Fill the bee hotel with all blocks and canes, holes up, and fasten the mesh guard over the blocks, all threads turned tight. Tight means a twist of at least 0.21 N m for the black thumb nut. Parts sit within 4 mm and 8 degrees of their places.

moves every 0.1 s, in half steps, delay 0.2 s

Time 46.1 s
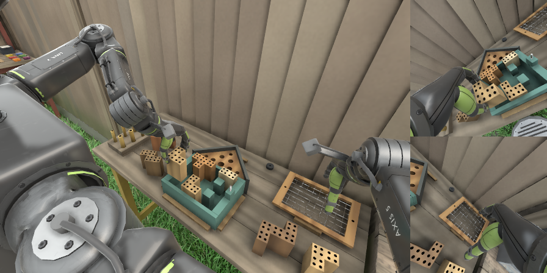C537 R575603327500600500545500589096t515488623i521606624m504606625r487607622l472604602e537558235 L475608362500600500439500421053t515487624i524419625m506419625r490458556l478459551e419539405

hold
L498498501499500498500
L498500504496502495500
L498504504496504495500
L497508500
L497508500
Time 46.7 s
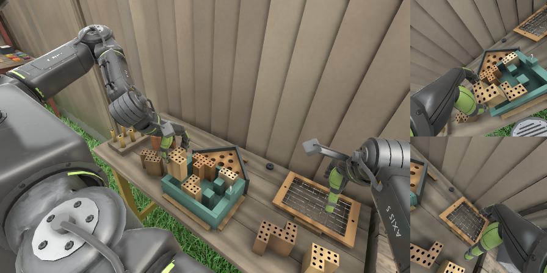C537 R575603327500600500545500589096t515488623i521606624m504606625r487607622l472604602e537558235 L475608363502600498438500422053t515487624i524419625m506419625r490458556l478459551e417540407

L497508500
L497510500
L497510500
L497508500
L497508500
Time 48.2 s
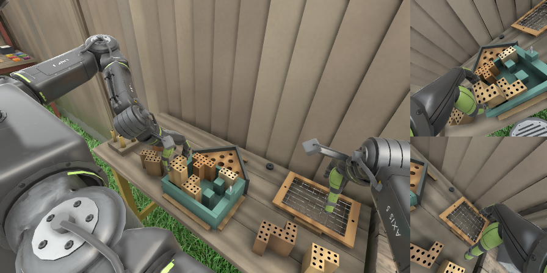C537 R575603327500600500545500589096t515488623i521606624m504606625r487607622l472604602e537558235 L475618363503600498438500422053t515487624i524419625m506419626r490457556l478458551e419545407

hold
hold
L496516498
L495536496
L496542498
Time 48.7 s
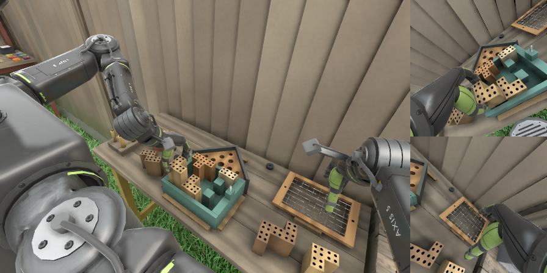C537 R575603327500600500545500589096t515488623i521606624m504606625r487607622l472604602e537558235 L475620363503600498437500422053t515487624i524419625m506419626r490457556l478458551e420547407

L496536498502498499500
L495530496503498500500e517514492
L495522496
L497510500
L496502501
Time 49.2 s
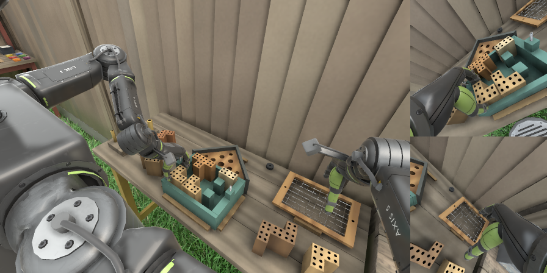C537 R575603327500600500545500589096t515488623i521606624m504606625r487607622l472604602e537558235 L474629362502600499438501421053t515487624i524419625m506419626r490457556l478458551e423553405

hold
hold
L497500500t502473495i498514498m500514497
Lt500491499i499505499m500505499
L497498500t500501500i500499500m500499500
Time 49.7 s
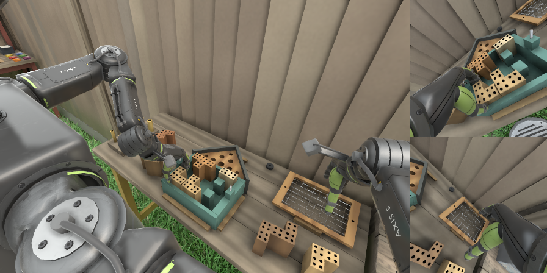C537 R575603327500600500545500589096t515488623i521606624m504606625r487607622l472604602e537558235 L474630362502600499438501421053t515487624i524419625m507419626r490457556l478458551e423553406

L497494500t500503500i500497500m500497500
L497480500t500504500i500495500m500495500
L496464501500504500500t500513499i500486500m500486499r500502504l501502502
L489440506500522500500t500511500i500490500m500490500r500501504l500501503
L478424514500544500500t500506500i500496500m500495500r500502507l501502506
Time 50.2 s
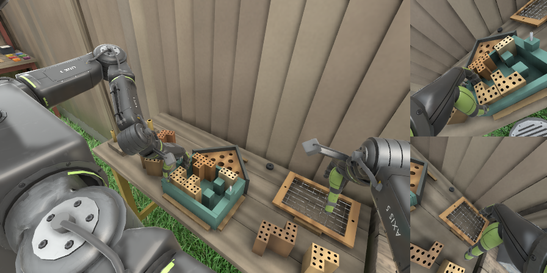C537 R575603327500600500545500589096t515488623i521606624m504606625r487607622l472604602e537558235 L474625363502600499436500424073t515497624i524408626m507409625r490459558l478459552e422551406

L457442532500562500500l500500504e374444541
L437474547501572502500t500498500r500500504l500500502e337468546
L429502553501576502500r500500502l500500502e328494531
L429520553501576502500r500500502e340502512
L434532549500570500500r500500502e369498495
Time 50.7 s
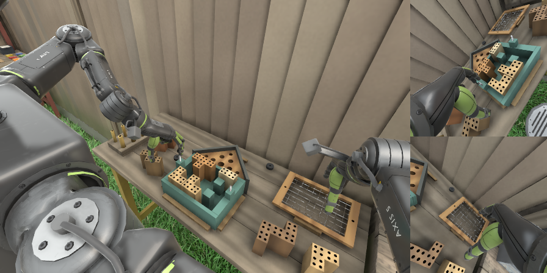C537 R575603327500600500545500589096t515488623i521606624m504606625r487607622l472604602e537558235 L462616372500600499405500469077t515499624i523408625m507407626r490459564l478460557e386540416

L441534544502560499500l500500501e408488486
L460530530502540499500r500500501e448496491
L482524513502520499500e480512500
L494516502e495512504
Ll501501501
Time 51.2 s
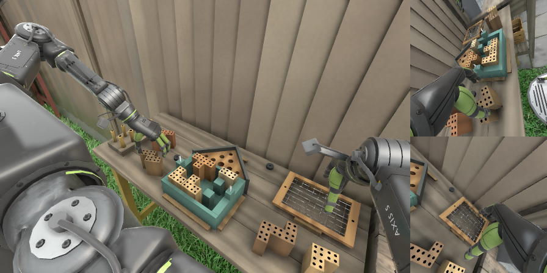C537 R575603327500600500545500589096t515488623i521606624m504606625r487607622l472604602e537558235 L450624382500600500401500514077t515499624i523408625m507407626r490460566l478460559e364541415

hold
hold
hold
L497518500t500495500i500505500m500504500e499526506
L494536499499502498500m500505500e498548507
L494536499t500495500i500505500e495546506
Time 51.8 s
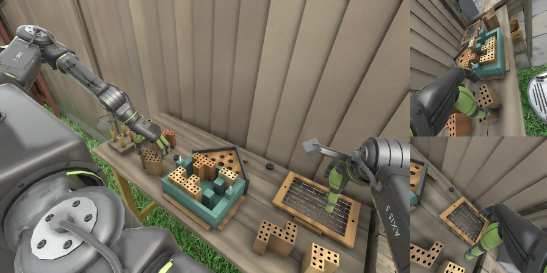C537 R575603327500600500545500589096t515488623i521606624m504606625r487607622l472604602e537558235 L450627382500600500401500515075t515498624i523409625m507408626r490460566l479461560e364544415

L496526501t500495500i500505500m500505500e500536503
L497514500t500495500i500505500m500505500e501520502
Lt500495500i500505500m500505500e498506501
L497498500t500496500i500505500m500505500
Lt500496500i500499500m500505500
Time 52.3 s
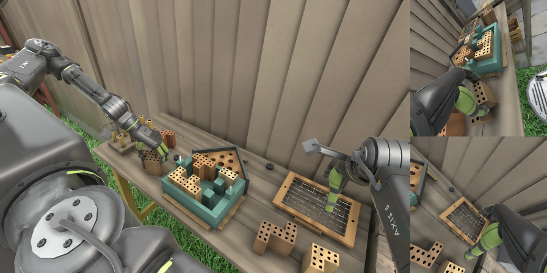C537 R575603327500600500545500589096t515488623i521606624m504606625r487607622l472604602e537558235 L449633382500600500401501515059t515490624i523417625m507416626r490460566l479461560e363551416

Lt500501500i500499500m500502500
L497498500t501488499i500506500m499505499r500500499l500500499
L497488500t501474496i499513499m499512497r500500497l500500497
L497472500t502464492i499518497m499517495l501500497e492492496
L499446498t502466492r500500497e482488493
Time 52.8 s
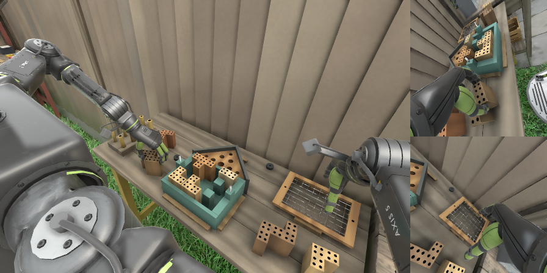C537 R575603327500600500545500589096t515488623i521606624m504606625r487607622l472604602e537558235 L449632382500600500401501515054t515488624i524418626m506418626r490460565l479461559e363551416

L499422498500498500500t503465491i499519497m500519495r500500497l501499497e476474491
L505400496500490500500e486452488
L520390493500480500500r500500497l500500498
L551402485500466500500r500500497l500500498
L582424476498452501500
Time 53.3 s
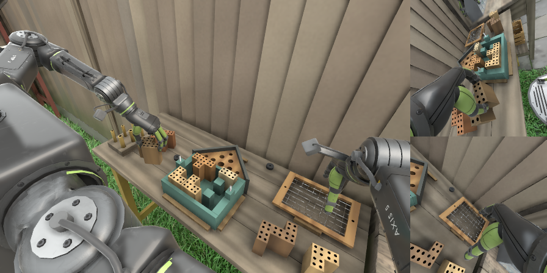C537 R575603327500600500545500589096t515488623i521606624m504606625r487607622l472604602e537558235 L453608381501600500400501504053t515487624i524419625m507419625r490460560l479461554e359542414

L606448471498442501500r500499497l500499498
L616466468500438500500e670448478
L617478466502436499500e673456458
L614484465502436499500r499499499l500499499e666470441
L612492466499440498500e655488427
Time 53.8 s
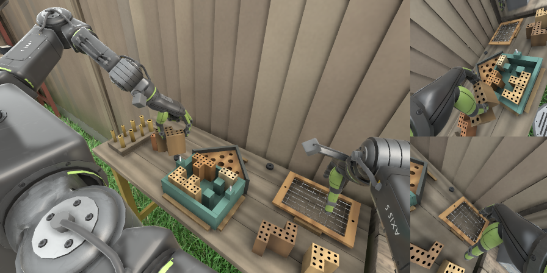C537 R576603327500600500545500589096t515488623i521606624m504606625r487607622l472604602e537558236 L480597374500600500411500455053t515487624i524419625m507419625r491459557l479460552e399527409

L608506467499446498500
L582530476502460499500m499518496r500498499l500499499
L549550486502474499500e573560471
L519546496e539564496
L502530499e515540504
